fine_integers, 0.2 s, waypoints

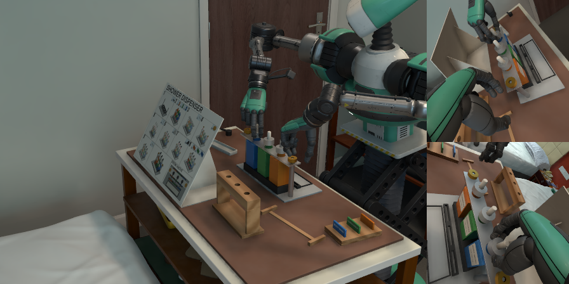R 426 -110 976, 0 1 -100, 66 75 1, 24, tips 6 28 123, 25 64 125, 7 71 126, -10 41 59, -21 40 53. L 448 138 1001, 0 0 -100, -18 98 0, 42, tips 15 -18 124, 24 -75 125, 7 -75 125, -10 -40 66, -22 -39 59. Base. Camera 1270 1227 1627, -42 -82 -40, -89 46 -1
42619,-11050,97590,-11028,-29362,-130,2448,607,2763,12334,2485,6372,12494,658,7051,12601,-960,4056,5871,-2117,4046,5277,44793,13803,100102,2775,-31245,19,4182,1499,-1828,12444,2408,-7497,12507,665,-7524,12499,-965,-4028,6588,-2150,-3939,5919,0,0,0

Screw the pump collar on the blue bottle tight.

42928,-11365,97618,-11189,-29349,-59,2701,607,2563,12334,2385,6572,12494,558,7151,12601,-969,4058,5929,-2152,4000,5321,44867,13715,100070,2774,-31237,3,4195,1482,-1836,12446,2402,-7480,12505,668,-7517,12502,-967,-4037,6517,-2124,-3930,5861,-6,9,1
